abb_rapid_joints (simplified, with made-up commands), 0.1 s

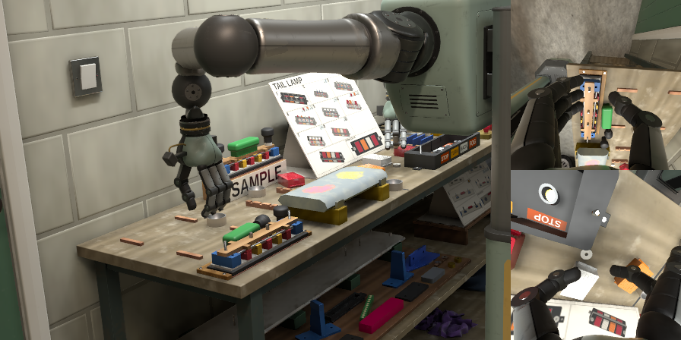R joints 100 69 -123 73 -73 19 -23, 463 -559 61, -7 16 -98, -43 89 17, 39, tips 0 -30 128, 23 103 129, 0 27 131, -23 100 132. L joints 118 77 -119 122 -84 5 -47, 408 398 157, 1 -2 -100, 100 -1 1, 38, tips 0 29 145, 23 -27 147, 0 -27 147, -23 -26 146. Torso joints 789. Base. Camera -564 1457 585, 60 -76 -25, -80 -60 -6
T_ROB_R: MoveAbsJ [100.1,69.5,-122.6,72.7,-72.5,19.4,-22.8], v10, fine, tool0;
T_ROB_R: g_MoveTo 39.2;
T_ROB_R: Set_thumb [0.0,-29.9,128.2];
T_ROB_R: Set_index [23.0,103.1,128.7];
T_ROB_R: Set_middle [0.0,27.0,130.5];
T_ROB_R: Set_ring [-23.0,100.0,131.6];
T_ROB_L: MoveAbsJ [117.8,76.7,-119.1,121.5,-84.0,4.6,-47.3], v10, fine, tool0;
T_ROB_L: g_MoveTo 37.9;
T_ROB_L: Set_thumb [0.0,28.8,145.0];
T_ROB_L: Set_index [23.0,-27.1,147.0];
T_ROB_L: Set_middle [0.0,-26.7,147.1];
T_ROB_L: Set_ring [-23.0,-26.4,146.2];
Set_torso [789.0];
Set_base [0.0,0.0,0.0];

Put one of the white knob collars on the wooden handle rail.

T_ROB_R: MoveAbsJ [99.9,68.9,-123.3,71.4,-72.0,18.9,-26.4], v60, fine, tool0;
T_ROB_R: g_MoveTo 38.2;
T_ROB_R: Set_thumb [0.0,-34.9,134.2];
T_ROB_R: Set_index [23.0,102.1,129.7];
T_ROB_R: Set_middle [0.0,23.0,129.5];
T_ROB_R: Set_ring [-23.0,102.9,128.8];
T_ROB_L: g_MoveTo 37.6;
T_ROB_L: Set_thumb [0.0,28.7,145.0];
T_ROB_L: Set_index [23.0,-27.9,146.9];
T_ROB_L: Set_middle [0.0,-26.5,147.1];
T_ROB_L: Set_ring [-23.0,-26.5,146.1];
Set_base [0.0,0.1,0.0];
